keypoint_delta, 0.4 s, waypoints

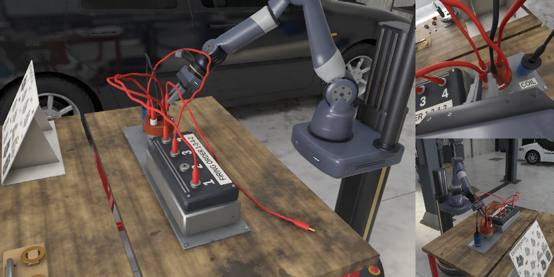R -113 577 1311, -67 71 -22, -31 0 95, 15. Base. Camera 779, 2 49 87, 100 -3 0

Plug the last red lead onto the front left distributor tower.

R501511502496500513505500485
